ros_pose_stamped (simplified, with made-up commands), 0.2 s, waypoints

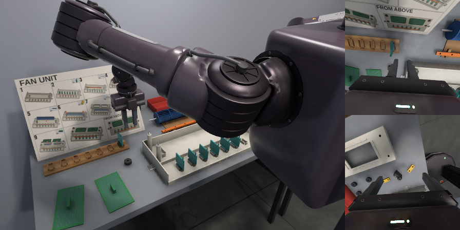R 484 -318 130, 0 0 -100, -100 5 0, 110. L 541 312 103, -1 0 -100, 17 -98 0, 24. Base. Camera -198 417 569, 81 -30 -51, -34 -94 1
right_pose: {position: {x: 0.4844, y: -0.3176, z: 0.1300}, orientation: {x: 0.688, y: -0.726, z: 0.000, w: 0.001}}
right_gripper: {position: 0.1100}
left_pose: {position: {x: 0.5412, y: 0.3120, z: 0.1031}, orientation: {x: -0.996, y: -0.088, z: 0.007, w: 0.001}}
left_gripper: {position: 0.0240}
base: {forward: 0.0000, left: 0.0000, turn_left: 0.000}

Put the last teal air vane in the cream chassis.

right_pose: {position: {x: 0.4843, y: -0.3174, z: 0.1300}, orientation: {x: 0.688, y: -0.726, z: 0.000, w: 0.001}}
left_pose: {position: {x: 0.5535, y: 0.3458, z: 0.0952}, orientation: {x: -0.996, y: -0.088, z: 0.002, w: -0.001}}
